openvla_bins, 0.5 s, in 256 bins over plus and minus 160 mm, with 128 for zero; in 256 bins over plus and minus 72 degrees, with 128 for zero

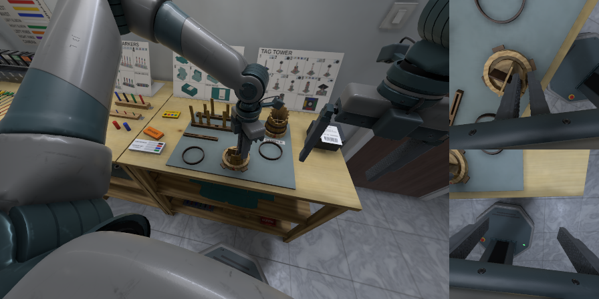R 250 33 335, 0 65 76, 93 28 -25, 128. L 66 14 548, 1 65 76, 37 70 -61, 14. Base. Camera 521, 0 -65 -76

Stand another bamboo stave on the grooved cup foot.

128 128 128 128 128 128 255 139 62 130 128 136 138 45 128 128 128
